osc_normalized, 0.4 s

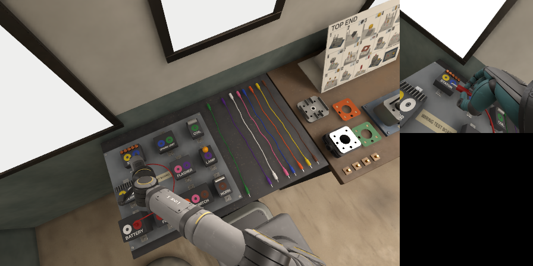R 540 295 164, 11 17 -98, 99 -9 10, 2, tips 15 28 90, 15 47 92, 5 38 53. Base. Camera 282 130 901, 35 -11 -93, -45 -89 -6

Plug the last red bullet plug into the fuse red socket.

[-0.234, 0.048, 0.032, -0.144, -0.194, 0.676, 1.00, 0.000, 0.000, 0.000, 0.000, 0.000, 0.000, 0.000, -0.007, 0.007, 0.000, 0.000, 0.000]
